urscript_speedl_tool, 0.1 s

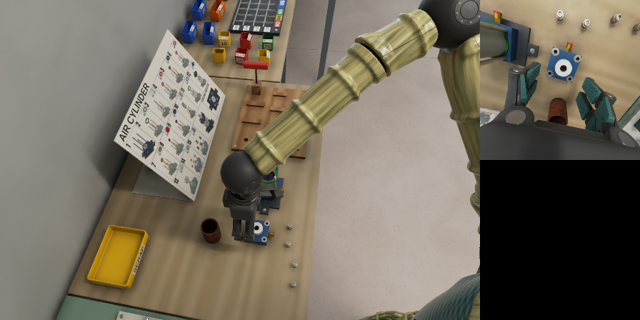R -36 847 388, 0 100 0, -19 0 -98, 76. Base. Camera 921, -5 83 56, 100 7 0

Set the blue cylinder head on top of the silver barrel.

speedl(in_tool([0.000, -0.001, 0.082, 0.00, 0.00, 0.00]), a=5)
rq_move(99)
set_base([0.000, 0.000, 0.00])
